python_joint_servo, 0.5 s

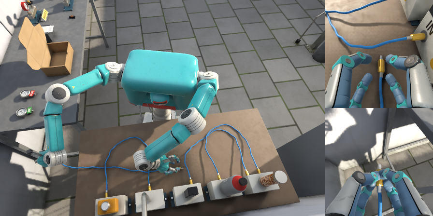R joints 106 61 -125 72 80 -86 -102, 546 -562 62, -5 -76 -65, -68 51 -54, 7, tips 0 -4 121, 6 0 122, 0 17 122, -14 0 122. L joints 116 12 -118 61 -65 107 111, 486 141 51, -13 74 -66, 62 58 53, 36, tips 0 25 123, 25 0 123, 0 -25 123, -26 0 123. Torso joints 362. Base. Camera 705 107 1036, -49 -7 -87, -14 99 0
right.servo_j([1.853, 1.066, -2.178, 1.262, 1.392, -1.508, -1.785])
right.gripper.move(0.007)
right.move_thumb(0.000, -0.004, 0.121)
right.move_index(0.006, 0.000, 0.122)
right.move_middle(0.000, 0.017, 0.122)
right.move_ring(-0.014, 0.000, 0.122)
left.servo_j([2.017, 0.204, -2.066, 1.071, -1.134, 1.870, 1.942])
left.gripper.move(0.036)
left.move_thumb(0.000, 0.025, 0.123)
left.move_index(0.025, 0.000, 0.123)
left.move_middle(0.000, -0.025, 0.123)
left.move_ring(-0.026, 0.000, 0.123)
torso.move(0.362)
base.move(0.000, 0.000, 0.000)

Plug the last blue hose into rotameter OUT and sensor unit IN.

right.gripper.move(0.000)
right.move_thumb(0.000, 0.010, 0.112)
right.move_index(-0.016, 0.000, 0.106)
right.move_middle(0.001, -0.004, 0.110)
right.move_ring(0.006, 0.001, 0.110)
left.servo_j([1.973, 0.220, -2.090, 1.105, -1.168, 1.813, 1.952])
left.move_index(0.024, 0.000, 0.123)
left.move_middle(0.000, -0.024, 0.123)
left.move_ring(-0.024, 0.000, 0.123)
